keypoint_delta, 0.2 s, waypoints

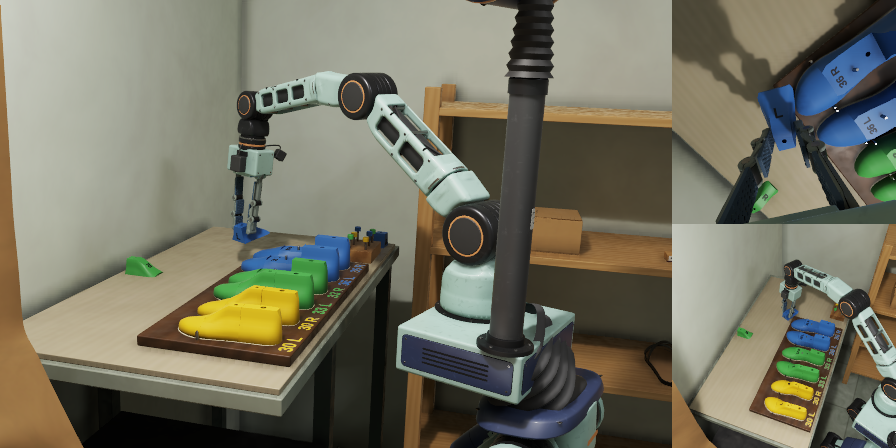R -206 387 1715, -9 100 1, 79 7 -61, 34. Base. Camera 507, 1 22 98, 100 -3 0

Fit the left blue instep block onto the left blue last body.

R509496487535503472487497521 B500500500
